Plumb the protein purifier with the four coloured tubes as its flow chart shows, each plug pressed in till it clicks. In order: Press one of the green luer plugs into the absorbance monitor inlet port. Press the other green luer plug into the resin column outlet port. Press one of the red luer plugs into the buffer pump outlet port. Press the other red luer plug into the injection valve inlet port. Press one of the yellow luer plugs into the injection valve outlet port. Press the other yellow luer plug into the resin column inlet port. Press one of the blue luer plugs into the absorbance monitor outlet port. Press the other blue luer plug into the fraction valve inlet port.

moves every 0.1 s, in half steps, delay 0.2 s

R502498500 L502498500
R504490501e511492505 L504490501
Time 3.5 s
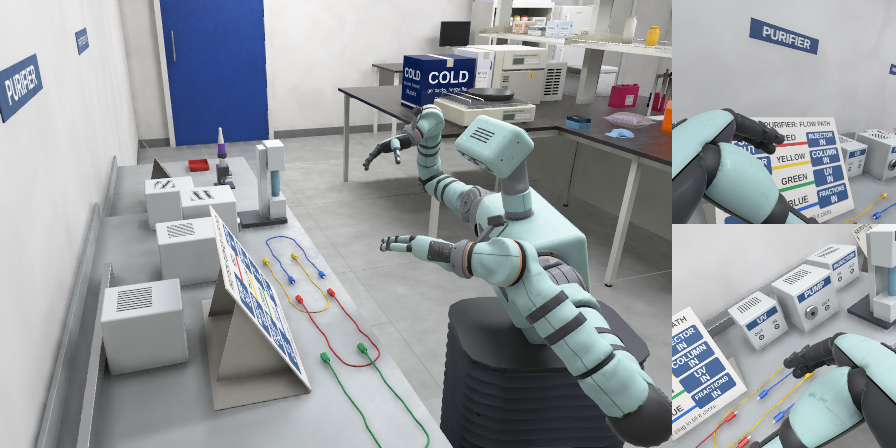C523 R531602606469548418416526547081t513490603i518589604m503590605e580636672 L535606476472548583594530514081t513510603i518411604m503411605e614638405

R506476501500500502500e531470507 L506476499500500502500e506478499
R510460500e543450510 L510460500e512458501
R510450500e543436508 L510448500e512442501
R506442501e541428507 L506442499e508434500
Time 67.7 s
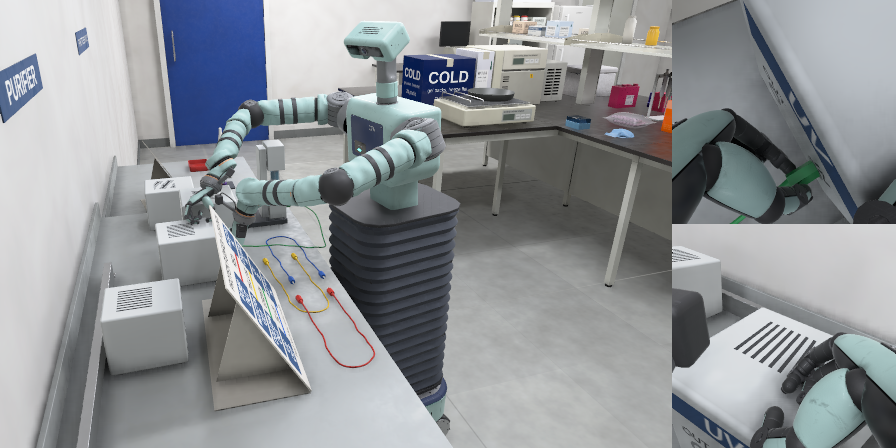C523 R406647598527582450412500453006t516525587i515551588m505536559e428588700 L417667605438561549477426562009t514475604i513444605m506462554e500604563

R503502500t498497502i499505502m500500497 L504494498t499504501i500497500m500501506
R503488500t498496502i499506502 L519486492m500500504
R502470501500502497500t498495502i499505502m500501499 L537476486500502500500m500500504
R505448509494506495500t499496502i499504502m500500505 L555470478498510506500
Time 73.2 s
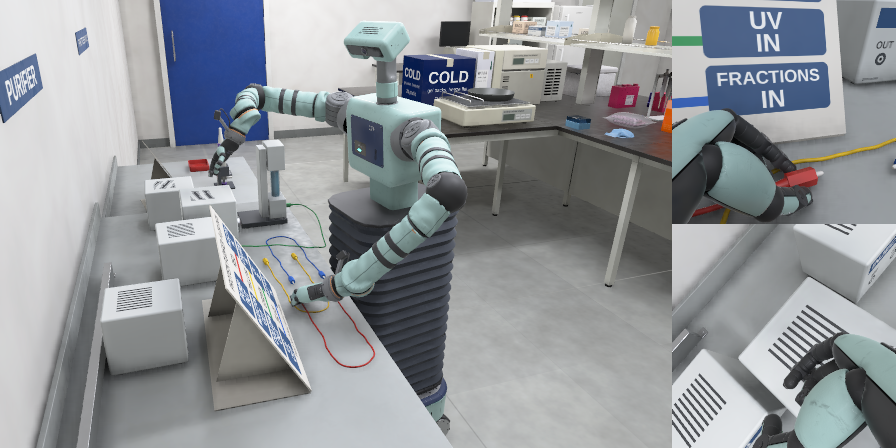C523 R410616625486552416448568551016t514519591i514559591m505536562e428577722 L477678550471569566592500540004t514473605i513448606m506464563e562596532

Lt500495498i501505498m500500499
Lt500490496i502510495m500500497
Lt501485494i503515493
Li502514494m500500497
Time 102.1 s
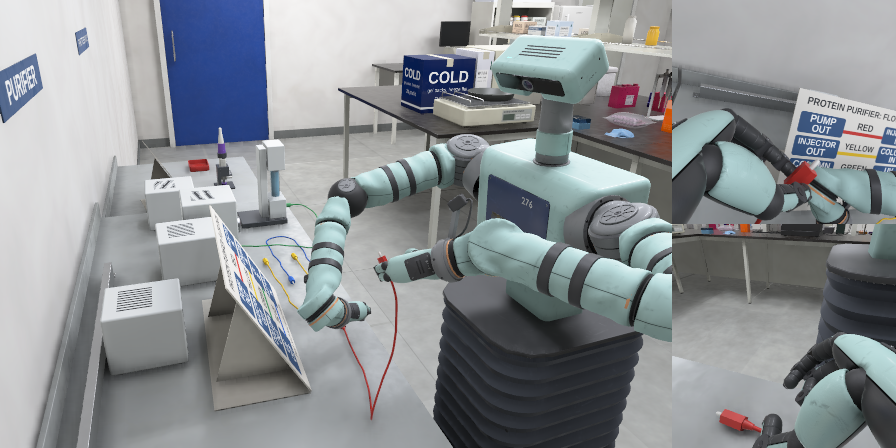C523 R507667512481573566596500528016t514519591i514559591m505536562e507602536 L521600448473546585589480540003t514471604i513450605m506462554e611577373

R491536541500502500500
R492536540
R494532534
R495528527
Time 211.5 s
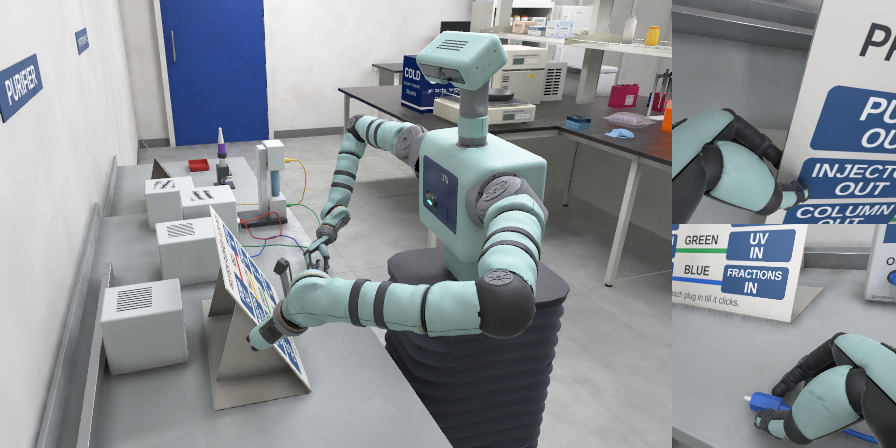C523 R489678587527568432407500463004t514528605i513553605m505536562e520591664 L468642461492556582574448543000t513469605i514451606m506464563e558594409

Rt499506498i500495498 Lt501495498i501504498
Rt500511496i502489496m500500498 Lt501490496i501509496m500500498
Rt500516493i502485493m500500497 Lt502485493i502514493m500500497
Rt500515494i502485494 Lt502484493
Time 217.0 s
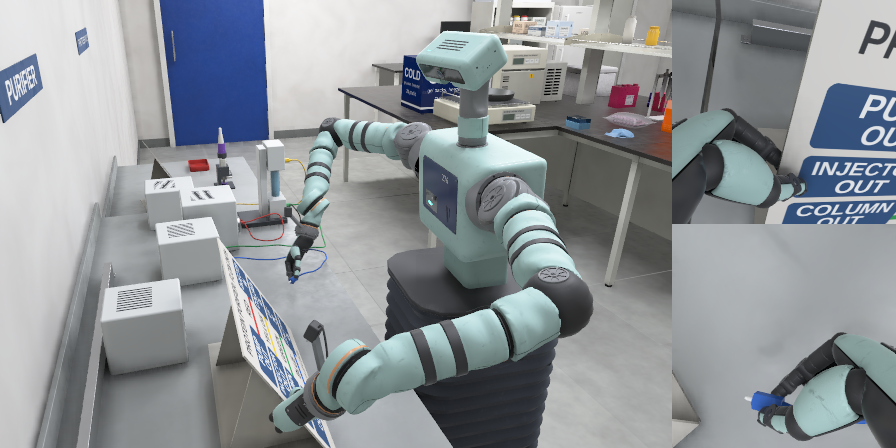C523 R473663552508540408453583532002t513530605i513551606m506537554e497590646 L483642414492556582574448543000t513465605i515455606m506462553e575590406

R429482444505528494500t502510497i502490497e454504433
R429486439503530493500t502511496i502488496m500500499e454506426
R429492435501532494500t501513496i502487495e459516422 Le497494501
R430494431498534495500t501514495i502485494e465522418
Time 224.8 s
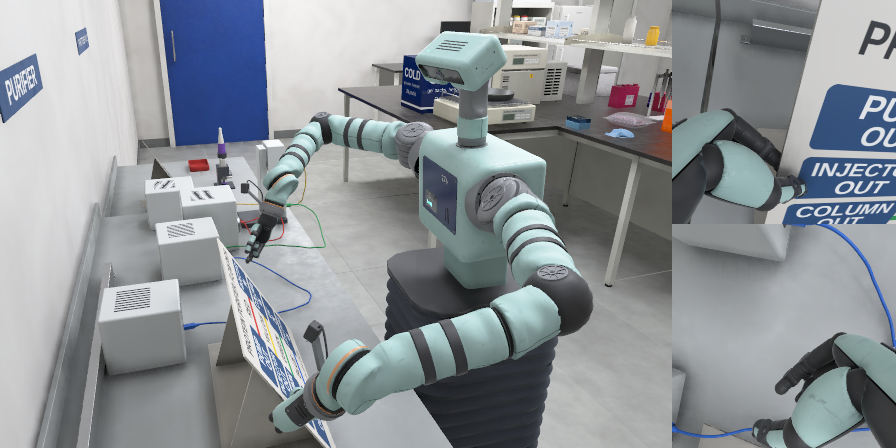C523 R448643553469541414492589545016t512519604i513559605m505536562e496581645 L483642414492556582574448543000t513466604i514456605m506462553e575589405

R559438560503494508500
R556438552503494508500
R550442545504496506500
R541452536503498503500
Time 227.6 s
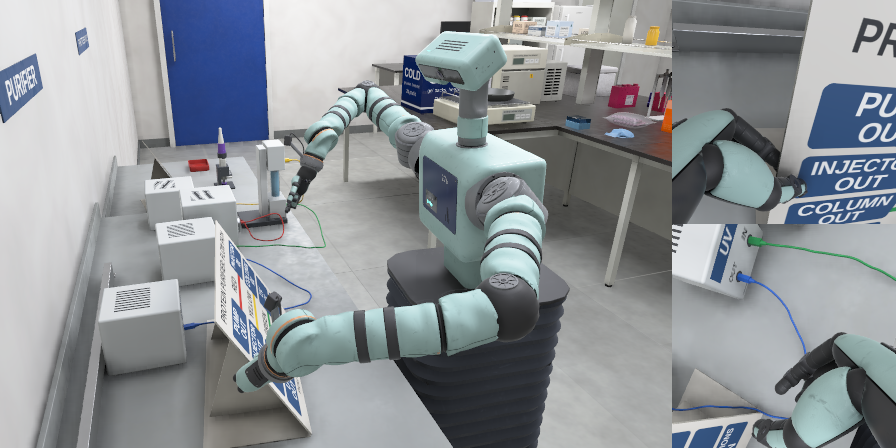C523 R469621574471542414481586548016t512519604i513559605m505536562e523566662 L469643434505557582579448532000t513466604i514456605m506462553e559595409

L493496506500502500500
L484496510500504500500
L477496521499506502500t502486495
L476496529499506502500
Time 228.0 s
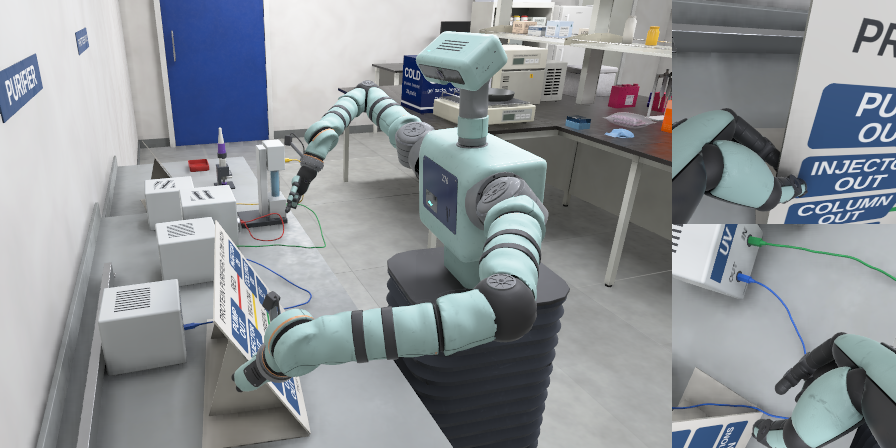C523 R469621574471542414481586548016t512519604i513559605m505536562e523566662 L467642435506556582579447530000t513466604i514456605m506462553e557595410

L480496539
L486496546500502500500
L491496549
L497496549
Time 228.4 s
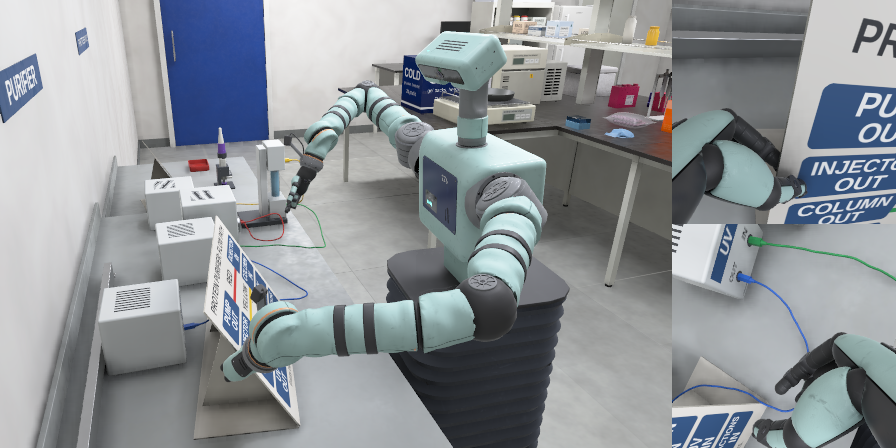C523 R469621574471542414481586548016t512519604i513559605m505536562e523566662 L462643443508556582581448528000t513466605i514456605m506462553e552597412

L504496548500496500500
L511496543500494500500
L519496535502492501500
L526496529502492501500
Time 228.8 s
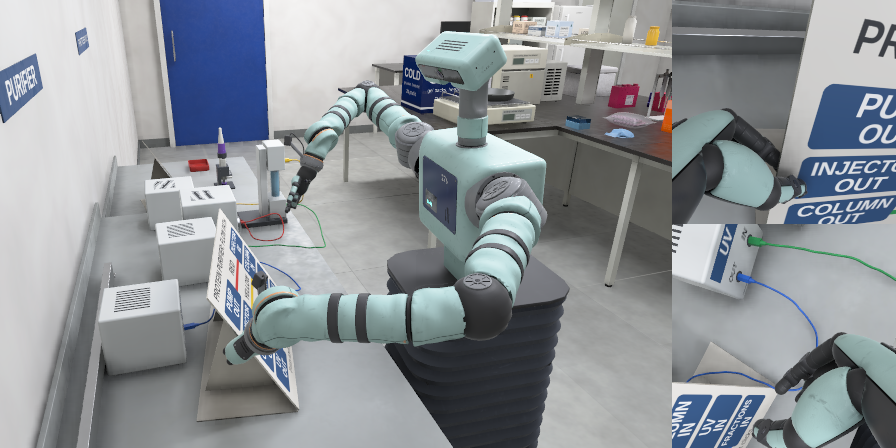C523 R469621574471542414481586548016t512519604i513559605m505536562e523566662 L462643453507557582580448530000t513466605i514456605m506462553e552596412

L529496524500492500500
L528496520500492500500
L522496514500494500500
L516496509500496500500
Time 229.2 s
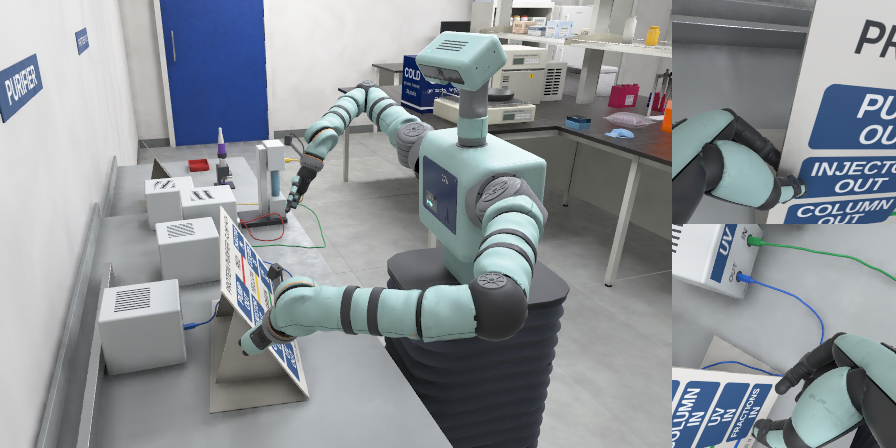C523 R469621574471542414481586548016t512519604i513559605m505536562e523566662 L468642458501556583578448535000t513466605i514456605m506462553e557595410

hold
hold
hold
hold
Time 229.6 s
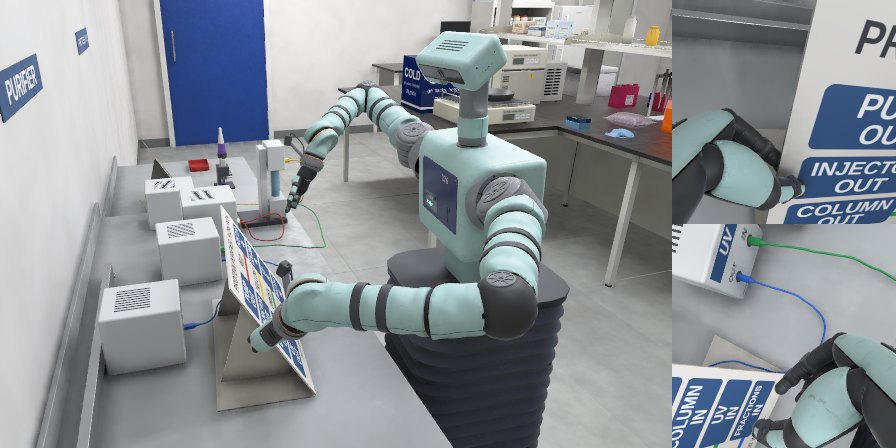C523 R469621574471542414481586548016t512519604i513559605m505536562e523566662 L469642459499556583577448536000t513466605i514456605m506462553e559594409

hold
L503498499
hold
L503496499
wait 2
Lt502489496i502511495
Lt501496499i501504499
Lt500501500i500499500
Lt500502500i500499500
Lt500502500i499499500
Lt500502500i499498500
Lt500506500i499495500m500500501
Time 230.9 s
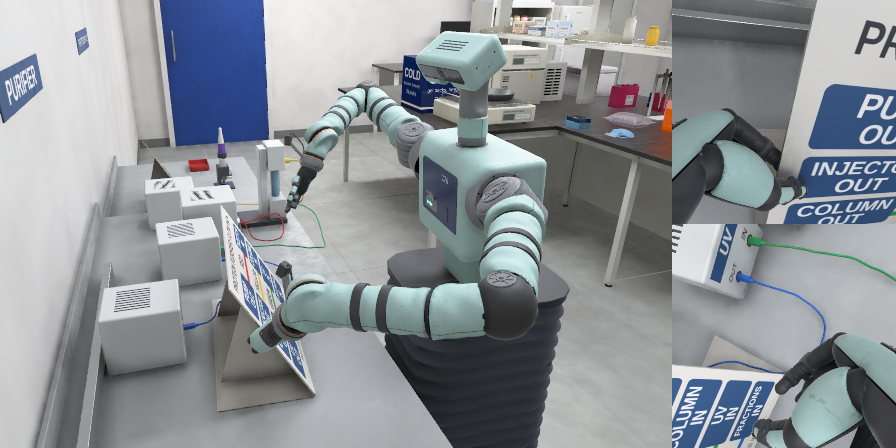C523 R469621575471542414481586548016t512519604i513559605m505536562e523566662 L470642459499556583577448536000t513468605i514453606m506462553e559594409

Lt500510500i499490500m500500502
Li499492500m500501506
Lm500501504
Li500498500m499501506
Lm499500504
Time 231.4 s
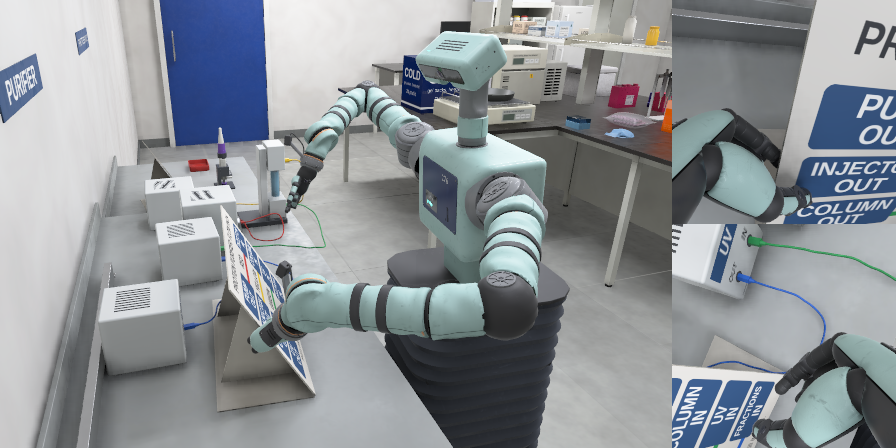C523 R469621575471542414481586548016t512519604i513559605m505536562e523566662 L470642459499556583577448536010t512476605i513445605m506463556e559594409

Lm500500504
Lm500500502
L503496497t500502500i500498500m500500502
L509496480t500503500
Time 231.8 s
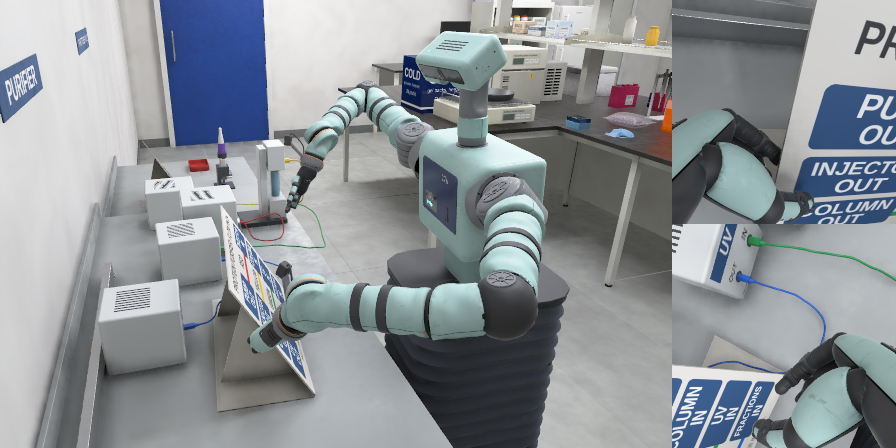C523 R469621575471542414481586548016t512519604i513559605m505536562e523566662 L470642459499556583577448536012t513478605i513443606m505464561e559594409

L516496459i500498500
L530488443
L549476441
L568460461
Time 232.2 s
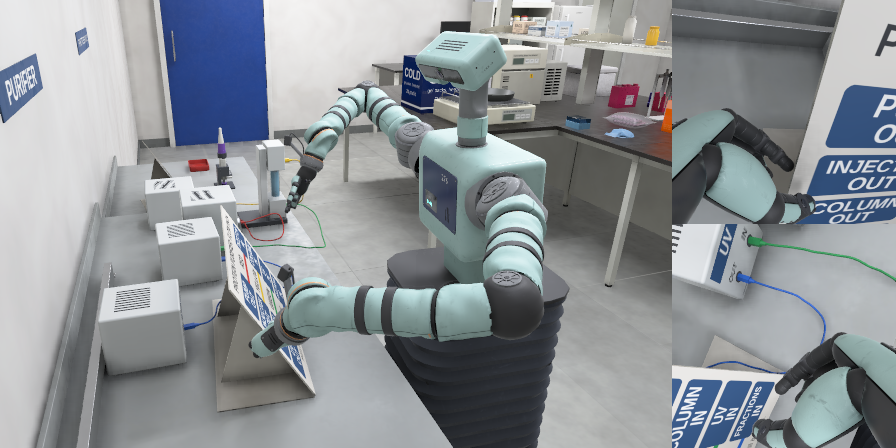C523 R469621575471542414481586548016t512519604i513559605m505536562e523566662 L472642453499556583577448536015t512480605i513441606m505464563e564592408

L584448484
L590442495
L588442500
L581448502
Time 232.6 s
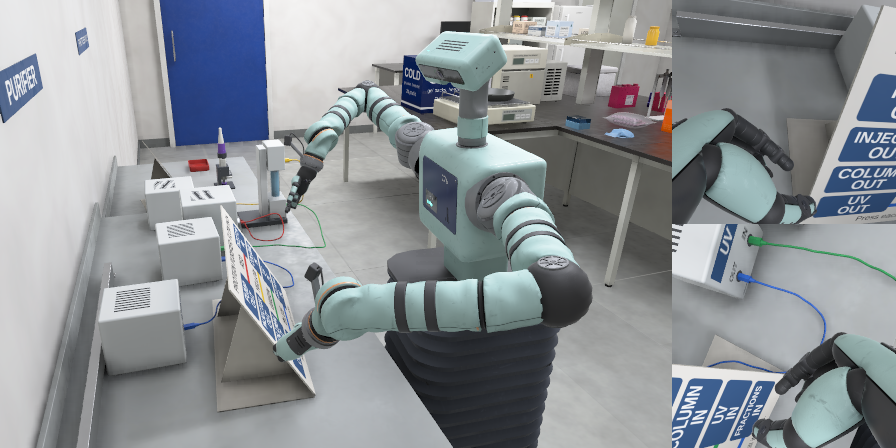C523 R469621574471542414481586548016t512519604i513559605m505536562e523566662 L487633445499557582577449537016t512481605i513441606m505464563e581580406

L572454502
L559460501
L547468499
L526480501
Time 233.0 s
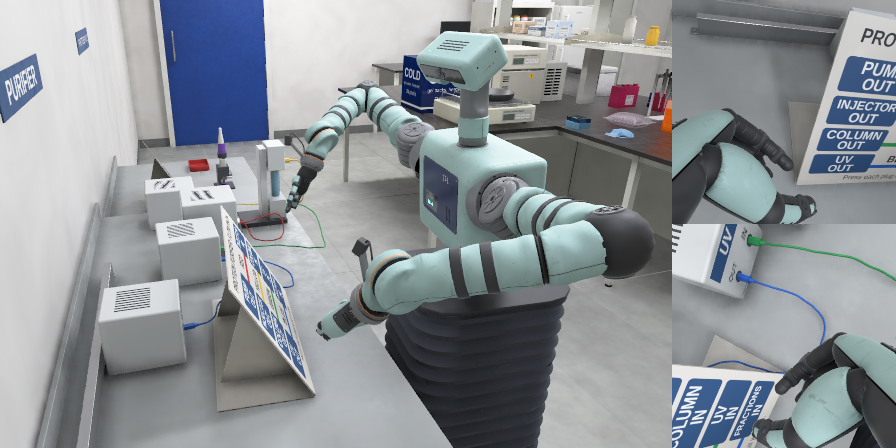C523 R469621575471541414481586548016t512519604i513559605m505536562e523566662 L503624445499557582577449537016t512481605i513441606m505464563e593567409

L510492502
hold
hold
hold
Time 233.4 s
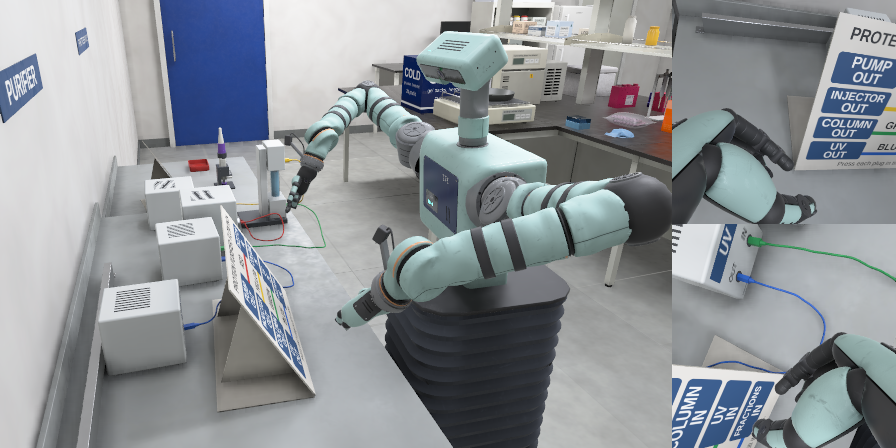C523 R469621575471542414481586548016t512519604i513559605m505536562e523566662 L509620445499557582577448536016t512481605i513441606m505464563e597560412

hold
hold
hold
hold
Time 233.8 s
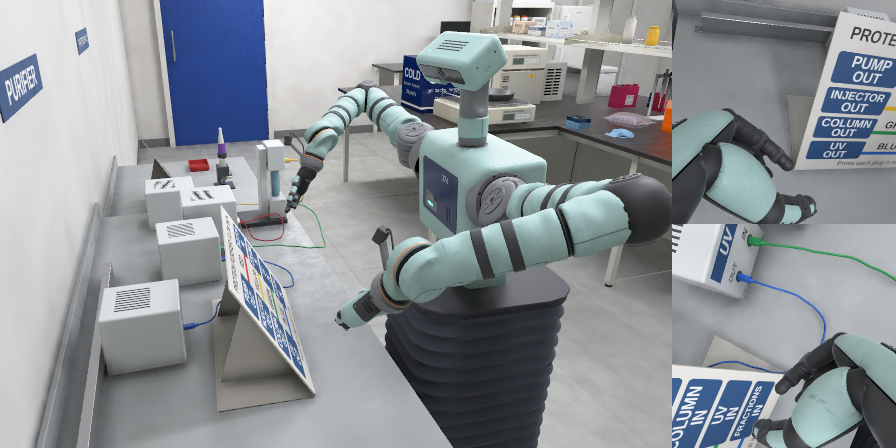C523 R469621574471542414481586548016t512519604i513559605m505536562e523566662 L509620445499556583577448536016t512481605i513441606m505464563e597560412

hold
hold
hold
hold
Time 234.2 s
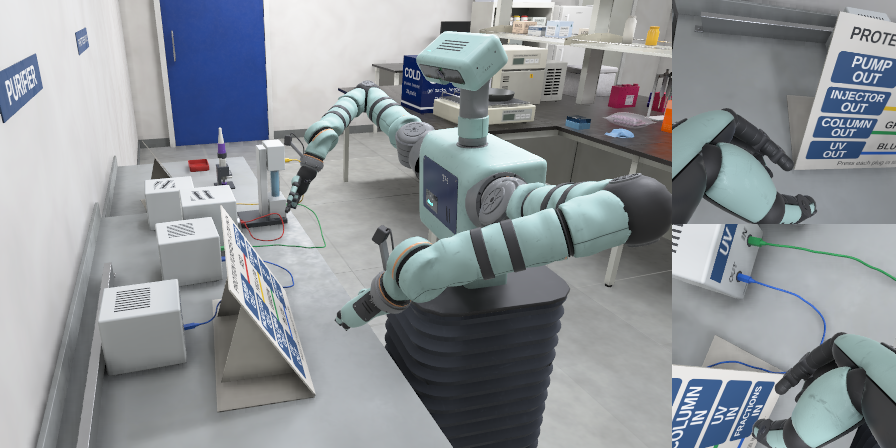C523 R469621574471542414481586548016t512519604i513559605m505536562e523566662 L509620445499556583577448536016t512481605i513441606m505464563e597560412

hold
hold
hold
hold
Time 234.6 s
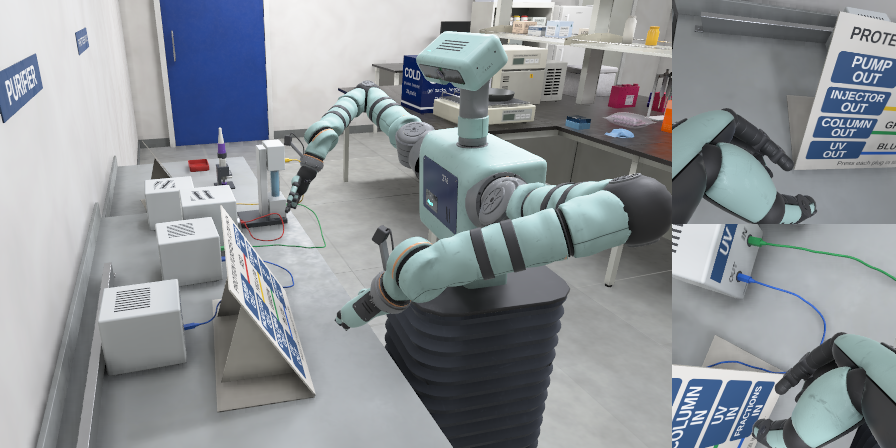C523 R469621574471542414481586548016t512519604i513559605m505536562e523566662 L509620445499556583577448536016t512481605i513441606m505464563e597560412

done
